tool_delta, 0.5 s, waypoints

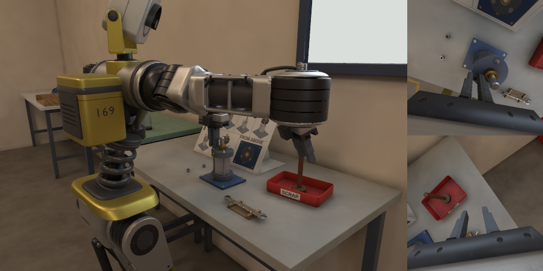R 277 274 774, 39 91 11, 27 0 -96, 32. L 32 329 1079, 0 100 0, 74 0 -67, 12. Base. Camera 473, 0 26 96, 100 2 0

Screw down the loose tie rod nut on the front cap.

R500500500 L500500499500500637488 B500500500
